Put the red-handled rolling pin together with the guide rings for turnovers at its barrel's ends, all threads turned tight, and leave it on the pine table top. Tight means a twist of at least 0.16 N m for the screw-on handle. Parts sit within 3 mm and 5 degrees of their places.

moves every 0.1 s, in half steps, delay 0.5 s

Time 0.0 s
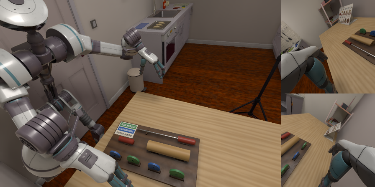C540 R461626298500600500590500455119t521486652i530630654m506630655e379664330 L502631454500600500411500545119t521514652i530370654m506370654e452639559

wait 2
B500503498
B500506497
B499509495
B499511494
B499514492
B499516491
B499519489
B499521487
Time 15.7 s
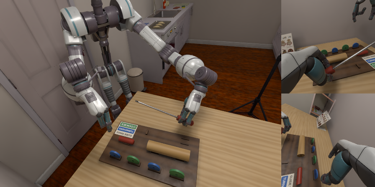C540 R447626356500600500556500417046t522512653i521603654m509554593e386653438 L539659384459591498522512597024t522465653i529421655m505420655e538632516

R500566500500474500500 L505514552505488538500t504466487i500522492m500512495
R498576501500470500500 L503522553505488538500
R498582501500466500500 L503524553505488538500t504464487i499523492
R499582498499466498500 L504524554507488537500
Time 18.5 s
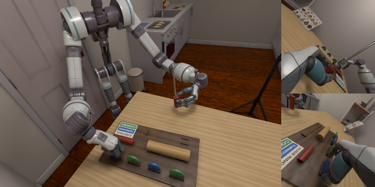C540 R446679349500600501594500467046t522512653i521603654m509554593e371661446 L541664425403514479479500598024t521464653i529421655m505420655e525664556

Rt500500499i500498500
Rt500504499i500495499m500500497
Rt501508499i501491499m500499496
Rm500499496
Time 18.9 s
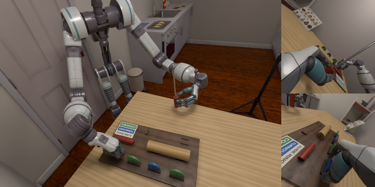C540 R446682349500600501594500467036t522519653i521596654m509554593e370662447 L541664425403514479479500598024t521464653i529421655m505420655e525664556

Rt501510499i501491499m500500496
Ri501491499m500500496
Rm500500496
Rm500500496
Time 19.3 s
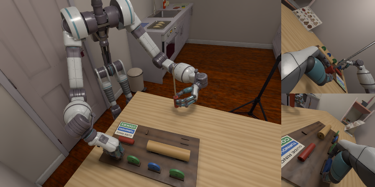C540 R446682349500600501594500467035t521519653i521595654m509554591e370662447 L541664425403514479479500598024t521464653i529421655m505420655e525664556

hold
Rm500500496
R500498500
R500496500
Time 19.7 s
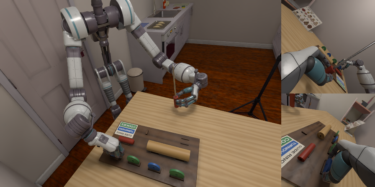C540 R446682349500600501594500467034t522520653i521594654m509554586e370662447 L541664425403514479479500598024t521464653i529421655m505420655e525664556

R500488500m500501498
R500474500e507498496
R501458502
R509442509496498502500
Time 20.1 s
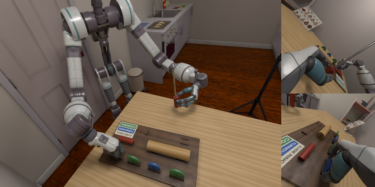C540 R446682349500600501594500467034t522520653i521594654m509554581e370662447 L541664425403514479479500598024t521464653i529421655m505420655e525664556

R518430516491494505500
R531428531486488508500
R543432542480484509500
R555436552473482510500
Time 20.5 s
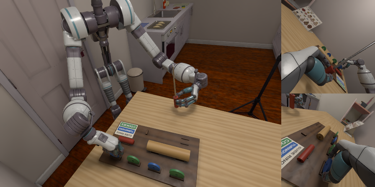C540 R446678349500600500594500467035t522520653i521594654m509555579e371661447 L541664425403514479479500598024t521464653i529421655m505420655e525664556

R559438554472482511500e515500503
R558440557472482511500e517500502
R558442557471482509500e516500500
R558446557470482507500
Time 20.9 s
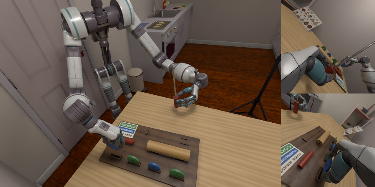C540 R451664353497600492596501472035t522520653i521594654m509555579e372659444 L541664425403514479479500598024t521464653i529421655m505420655e525664556

R558442557469482505500
R556440558468482504500 L500496500
R556442556467482502500
R556444556466484500500
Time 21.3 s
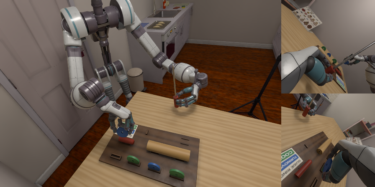C540 R463651364492595470599504485035t522520653i521594654m509555579e374659444 L541664425403514479479500598024t521464653i529421655m505420655e525664556

R556444556466486500500e522500502
R556446556467486497500e524500503
R556444554466484496500e522500502
R555444555466486496500
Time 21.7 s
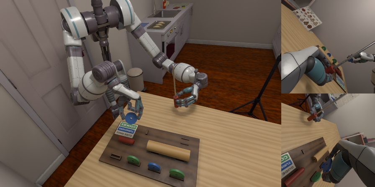C540 R475638375493585448600506496035t522520653i521594654m509555579e377659443 L541664425403514479479500598024t521464653i529421655m505420655e525664556

R555444555467486493500
R555446555466486491500
R554448553465488490500
R554446553467488489500
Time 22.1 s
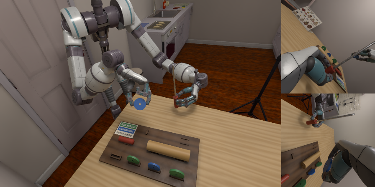C540 R487626386501569428600505506035t522520653i521594654m509555579e381658443 L541664425403514479479500598024t521464653i529421655m505420655e525664556

R555446555467488486500
R555446552466488484500
R555448552468490483500
R555452552468490483500
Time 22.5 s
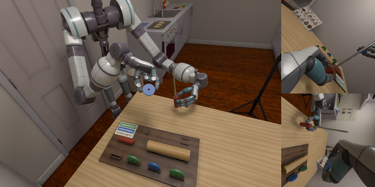C540 R499613397511549413599503514035t522520653i521594654m509555579e385658443 L541664425403514479479500598024t521464653i529421655m505420655e525664556

R558460553470490482500
R561478554475492484500e518498504
R561494554482494487500e519492497
R552504545489496492500e518486490
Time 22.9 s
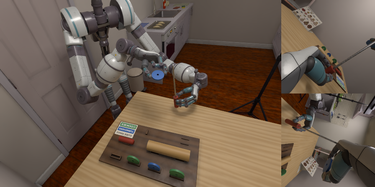C540 R511600407522525406598497522035t522520653i521594654m509555579e390658445 L541664425403514479479500598024t521464653i529421655m505420655e525664556

R539510534e515484485
R521506518497498499500e508486485
R508504507e502494492
hold
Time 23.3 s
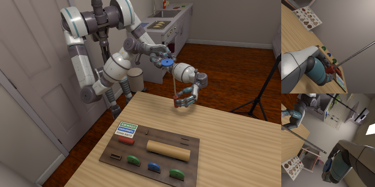C540 R524592419529504404595490528035t522520653i521594654m509555579e396659448 L541664425403514479479500598024t521464653i529421655m505420655e525664556

hold
hold
hold
R498504501
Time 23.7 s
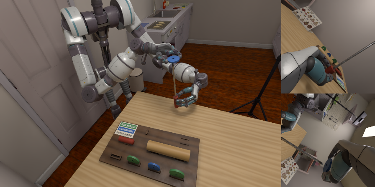C540 R531593425530500405595489530035t522520653i521594654m509555579e400656446 L541664425403514479479500598024t521464653i529421655m505420655e525664556

R495508498502500499500
R492512498
R492512498502500499500
R493508499502500499500
hold
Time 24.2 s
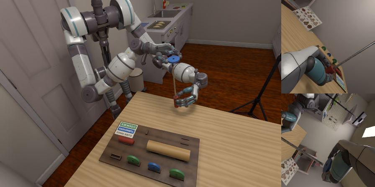C540 R531594425530500405595489530035t522520653i521594654m509555579e399656445 L541664425403514479479500598024t521464653i529421655m505420655e525664556

R500500500
hold
R500500500
hold
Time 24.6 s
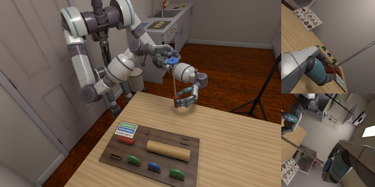C540 R530596425530501405595489530035t522520653i521594654m509555579e397658446 L541664425403514479479500598024t521464653i529421655m505420655e525664556

hold
R500504500
R502510499
R503514501
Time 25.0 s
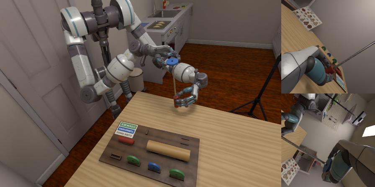C540 R529596425530501405595488530035t522520653i521594654m509555579e397658446 L541664425403514479479500598024t521464653i529421655m505420655e525664556

R503512501
R501508502
R500506500
hold
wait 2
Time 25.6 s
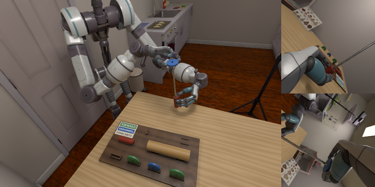C540 R530598424530501405595488530035t522520653i521594654m509555579e396659447 L541664425403514479479500598024t521464653i529421655m505420655e525664556

R503502501500500504500
R503504501499500510500
R505506502496500514500
R505510502496500514500
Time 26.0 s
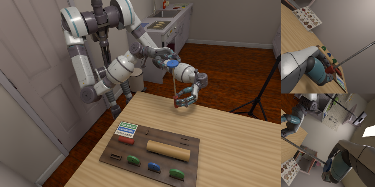C540 R530599424530501405595488530035t522520653i521594654m509555579e396659448 L541664425403514479479500598024t521464653i529421655m505420655e525664556

R503514501499500510500
R503518501
R500526500503500494500
R498536501504500486500
R499548503503500485500
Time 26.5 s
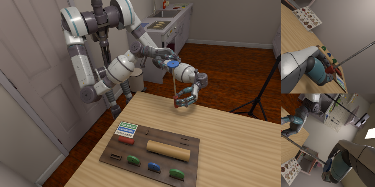C540 R530600425530501405595494530035t522520653i521594654m509555579e397658446 L541664425403514479479500598024t521464653i529421655m505420655e525664556

R501558502502500487500 Lt503463485i500522492
R505570502
R508578502501500497500
R509580504e476524536
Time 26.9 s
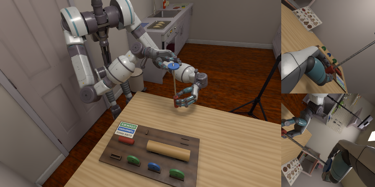C540 R531604425530502405595497530035t522520653i521594654m509555579e396658446 L541664425403514479479500598024t521464653i529421655m505420655e525664556

R509582504
R509580504
R509584504
R509580504
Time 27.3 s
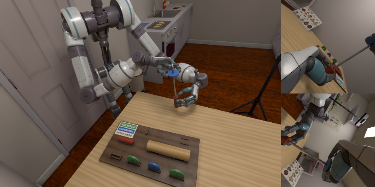C540 R531616425530502405595488530035t522520653i521594654m509555579e390666455 L541664425403514479479500598023t521464653i530421655m505420655e525664556

R509580504
R507574505e489516533
R506566503
R505546502
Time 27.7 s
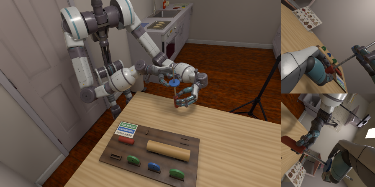C540 R533633426530502405595488530035t522520653i521594654m509555579e386671464 L541664425403514479479499598023t521464653i530421655m505420655e525664556

R503530501
R501516502
R500510500t501507500i501493500m500501500
Rt500502500i500498500m500501500
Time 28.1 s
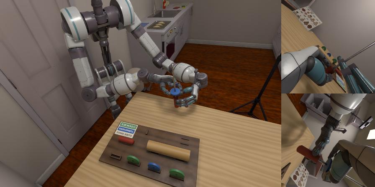C540 R535650427530502405595487530035t522520653i521594654m509555579e383676472 L541664425403514479479499598024t521464653i530421655m505420655e525664556

Rt500499500i500500499m500499500
R500500500i500500499m500499500
Rt500499500i500501500
Rt500499500
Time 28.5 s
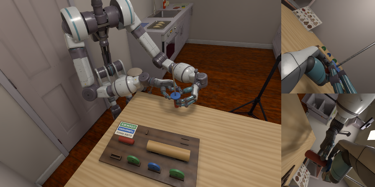C540 R536657427530502405595487530034t522520653i521594654m509555579e383677476 L541664425403514479479500598024t521464653i530421655m505420655e525664556

Rt500497500i500502501
Rt500493500i500506500m500500504
Rt499493500i500508500m500500507
Rm500499509
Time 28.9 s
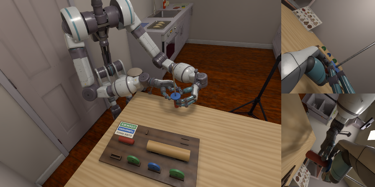C540 R536658427530502405595488530036t522518653i521596654m509555579e383677476 L541664425403514479479500598024t521464653i530421655m505420655e525664556

Rt500498500m500500508
Rm500500506
hold
Rm500500502
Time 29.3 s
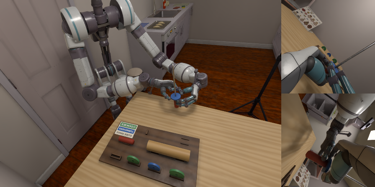C540 R536658427530502405595488530041t522515653i521600655m509555580e383677476 L541664425403514479479500598024t521464653i530421655m505420655e525664556

hold
hold
R499500503
R498498508
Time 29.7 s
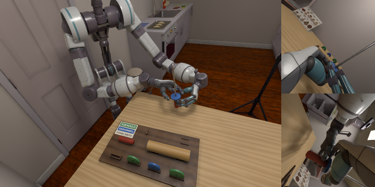C540 R536658427530502405595488530049t521511653i521606655m509554590e383677476 L541664425403514479479500598024t521464653i530421655m505420655e525664556

R493494524
R486490542
R481486553
R479484557
R483486548 Lt505463485m501513495
R489494533
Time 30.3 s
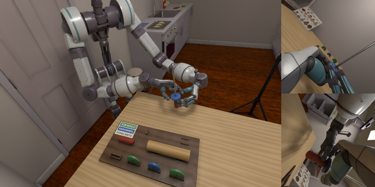C540 R536658428530502405595488530049t521510653i521606655m509554592e383677477 L541664425403514479479500598024t521464653i530421655m505420655e525664556

R496496514
hold
R500500500
hold
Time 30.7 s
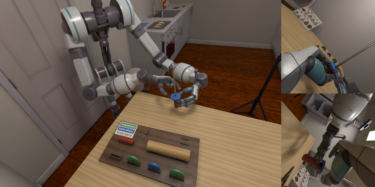C540 R533655438531502405595487530049t521510653i521606655m509554592e380679481 L541664425403514479479500598024t521464653i530421655m505420655e525664556

hold
Rt500497501i502504501m499500506
Rt500490501i505510501m499502525
Rt500482500i509518500m498528550
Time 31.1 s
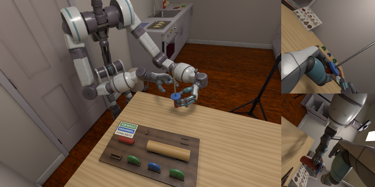C540 R531654442530502405595488530049t521510653i521606655m509554592e379680484 L541664425403514479479500598024t522464653i530421655m506420655e525664556

Rt500481498i508515499m500567552
Rt500487498i507509499m502563532
Ri504506499m503545509
Rm501519500
Rm500509499
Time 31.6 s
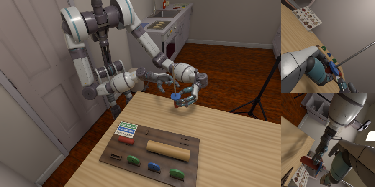C540 R531654442530502405595488530060t521503654i525614656m508554611e379680484 L541664425403514479479500598024t522464653i530421655m506420655e525664556

R499500503t500501500i500497500m500499499e499498494
R496498514506502499500t500504501i500493501m500493500
R491492530514504497500t500507501i500491500m500490500
R484488559527508495500t500510501i500490500m500489500
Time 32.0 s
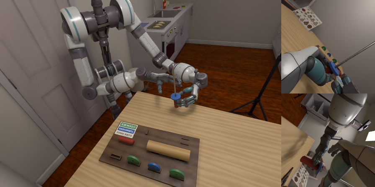C540 R531654442530502405595488530119t521487652i533628654m509625655e379680484 L541664425403514479479500598024t522464653i530421655m506420655e525664556

R478482582537514493500t500511500i500490500m500489500
R474478591548518492500t500511500i500490500m500490500
R473478581552522490500t500510500i500490500m500490500e541512614
R475486538551526489500t500510500i500495500m500495500e547502566 L500502500
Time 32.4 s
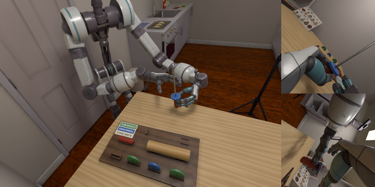C540 R530654444529505405595486529114t521489653i533623655m509624655e379680484 L541664425403514479479500598024t522464653i530421655m506420655e525664556

R483494489549530489500t500505500i500495500m500495500e550494505 L499506498
R491500432546532489500t500504500m500496500e553486442 L501512497
R495504398545534487500t500501500i500499500m500499500e550476403 L501514497498500501500
R495508382543538486500t500505500i500498500m500498500e546470387 L499518498499500503500
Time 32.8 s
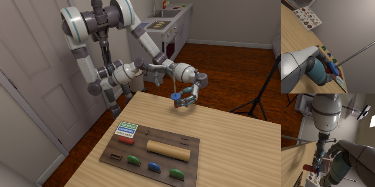C540 R525651460521531407596475514086t522503653i533610655m509610654e383684502 L541664425403514479479500598024t522464653i530421655m506420655e525664556

R495504378540540485500t500502500i500499500m500499500e542464384 L500516500
R495506378537540484500t500502500i500498500m500498500e536458385 L501516502
R496506379537542484500t499500500i501500500m501500500e530452388 L500516500
R495506378534544484500e525446391 L497516499499500503500
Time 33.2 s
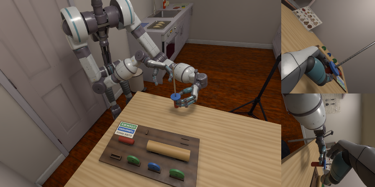C540 R521652455507560420593467483072t522511653i533604655m509604655e393683505 L541665425403514479479500598024t522464653i530421655m506420655e525664556

R494506376530546484500i500501500m500501500e529450416 L498516501
R492510377527546483500e538464457 L498518501
R494508380527548483500e550474484 L500514500
R493508381524548482500e556472490 L501512502498500501500
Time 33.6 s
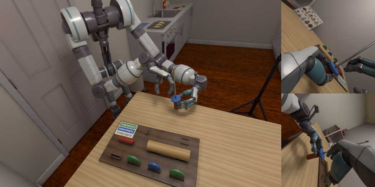C540 R520655431494580441579468448068t522513653i533602655m509602655e401675481 L541669425403513479479500598023t522464653i530420655m506420655e524664555

R493510381521550484500e558466485 L501510502
R492514379516550484500e546456464 L500506500
R492514379516550484500e539446447 L499504498
R490518380514552483500e530438438
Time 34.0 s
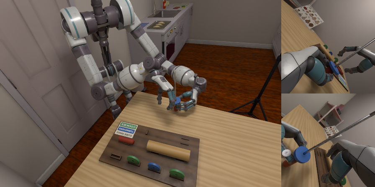C540 R518657405488592464553475419069t521513653i534603655m509603655e408666464 L540673425403512479479500598023t523464653i530420655m506420655e523665554

R490522385514552483500e532434442 L500500500t497464486i499527491
R492534397512550484500e534438454 Lt492465486m501508496
R492542413511546487500e528440455 Lt488467486i501528491m501506497
R494536439509534491500e519452464
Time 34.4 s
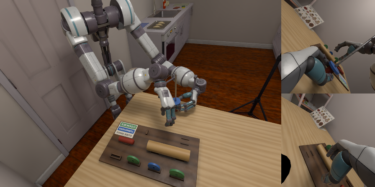C540 R517660381489598484517486403069t521513653i534603655m509603655e420658459 L541674425403511479479500598023t526463653i530419655m506421654e522665554

R494520460506522494500 Lt482469487
R499512485504510498500 Li504531489
R501502497500504500500 Lt495467487i502528490m501514495
hold
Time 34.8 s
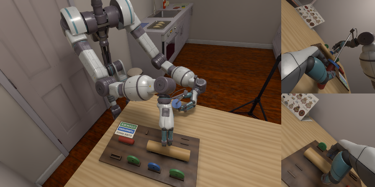C540 R516666359497600496480496402069t521513653i534603655m509603655e427645447 L540675425403511479479498598019t537459652i525415656m506426653e523665553

Lt505465486i500522492m500516494
R500502500
R500508500
R500514500 L500500500t507464486
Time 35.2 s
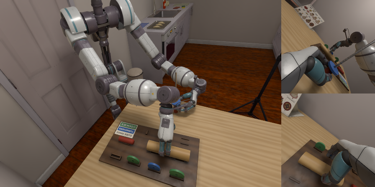C540 R515671352500600500466500406069t521513653i534603655m509603655e430637442 L540675425403511479479500598024t517463652i529420655m507418655e522665553

R500526500
R502534499 L500502500t508464486
R502540499 L500504500
R502536499
